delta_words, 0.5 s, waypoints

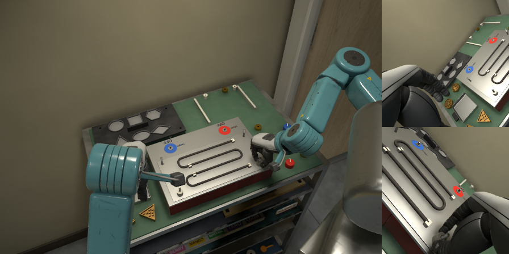R 187 767 563, 0 100 -1, -54 1 84, 4, tips 15 34 124, 15 61 125, 7 45 63. L -120 542 354, 0 100 1, 18 1 -98, 59, tips 15 -10 124, 21 -84 126, 4 -84 125. Base. Camera 1683, -2 73 68, 100 3 0

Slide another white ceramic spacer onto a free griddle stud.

R up 3 open 4t500497500i500503500m500500500 L right 0 open 1t500500500i500500500m500500500 B500500500
